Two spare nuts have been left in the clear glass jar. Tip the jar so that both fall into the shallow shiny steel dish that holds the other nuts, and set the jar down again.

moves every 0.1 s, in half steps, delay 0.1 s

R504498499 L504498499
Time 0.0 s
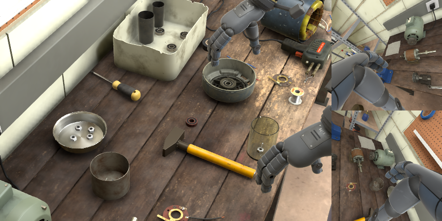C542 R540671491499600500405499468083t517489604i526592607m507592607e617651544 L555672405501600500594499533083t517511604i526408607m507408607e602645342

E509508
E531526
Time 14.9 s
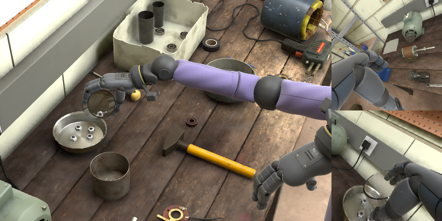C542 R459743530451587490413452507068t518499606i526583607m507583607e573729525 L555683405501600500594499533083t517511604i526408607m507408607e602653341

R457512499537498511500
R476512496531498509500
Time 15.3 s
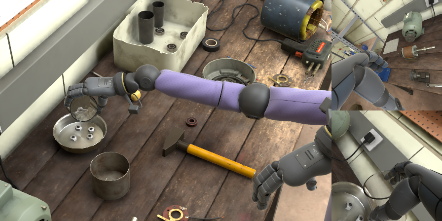C542 R448747532445583511416446493068t518499606i526583607m507583607e563726515 L555683405501600500594499533083t517511604i526408607m507408607e602653341

R504498494
R505494496504500503500
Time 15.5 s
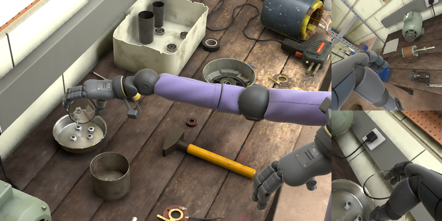C542 R447748531444581515417445490068t518499606i526582607m507583607e564727515 L555683405501600500594499533083t517511604i526408607m507408607e602653341

hold
hold
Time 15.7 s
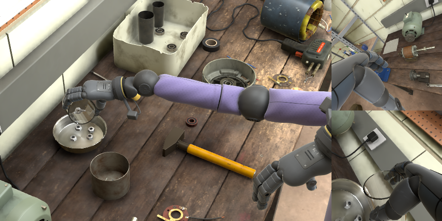C542 R447748531443581516418444490068t518499606i526582607m507583607e564727514 L555683405501600500594499533083t517511604i526408607m507408607e602653341

R505498496504500500500
R505502493511498499500
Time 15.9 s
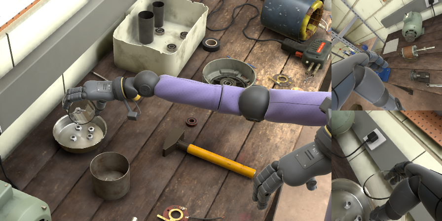C542 R447748531443581516418444490068t518499606i526582607m507582607e564727515 L555683405501600500594499533083t517511604i526408607m507408607e602653341

R504506489519496498500t498529499
R503504488527494496500
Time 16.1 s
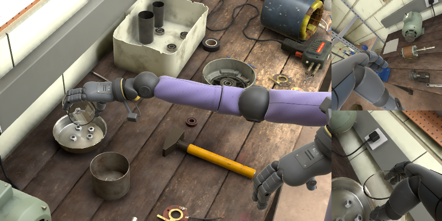C542 R447749531444580518417445487068t518499606i526582607m507582607e564728514 L555683405501600500594499533083t517511604i526408607m507408607e602653341

R503504488530490494500
R504504485532488493500
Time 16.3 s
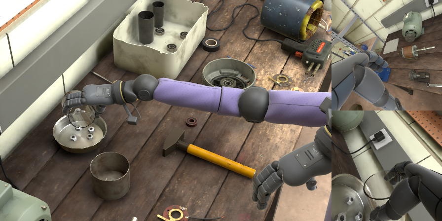C542 R447751530444579525417448480068t518499606i526582607m507582607e564728514 L555683405501600500594499533083t517511604i526408607m507408607e602653341

R505504487532490493500
R504506485531490496500
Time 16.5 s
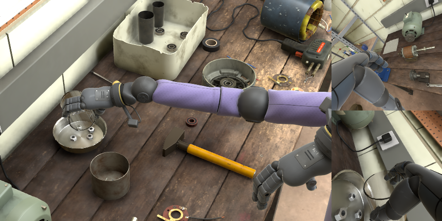C542 R447752529446577533417455469068t517499606i526582607m507582607e563727513 L555683405501600500594499533083t517511604i526408607m507408607e602653341

R506510486530494501500
R509514487528498507500
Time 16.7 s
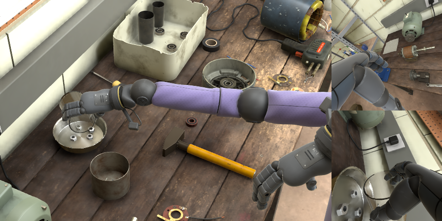C542 R447753528446575538417459463068t517499606i526582607m507582607e563728513 L555683405501600500594499533083t517511604i526408607m507408607e602653341

R508510489521498507500
R507506492515500508500
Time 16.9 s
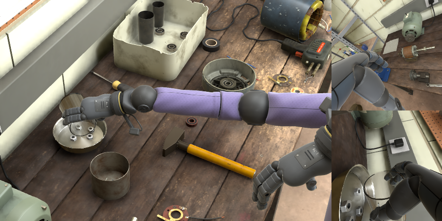C542 R447755527444569545418461458068t518499606i526582607m507582607e564730513 L555683405501600500594499533083t517511604i526408607m507408607e602653341

R508502494512500505500
R505502493509500505500
